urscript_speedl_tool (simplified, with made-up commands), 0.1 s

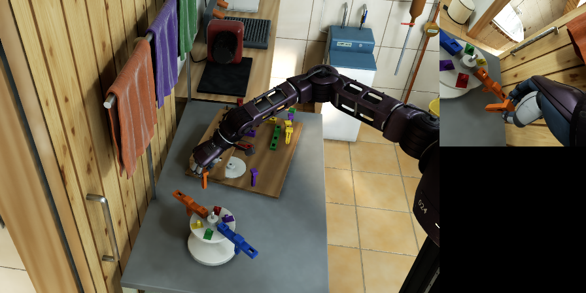R -33 898 944, -17 95 26, -81 1 -58, 15, tips 13 23 104, 20 52 105, 5 51 105, -8 34 48, -18 34 44. Base. Camera 1093, 1 65 76, 100 -2 0

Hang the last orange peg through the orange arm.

speedl(in_tool([-0.090, 0.169, 0.009, -0.14, 0.04, -0.41]), a=5)
rq_move(253)
set_thumb([0.000, 0.000, 0.000])
set_index([0.000, 0.000, 0.000])
set_middle([0.000, 0.000, 0.000])
set_ring([0.000, 0.000, 0.000])
set_little([0.000, 0.000, 0.000])
set_base([0.000, 0.000, 0.00])
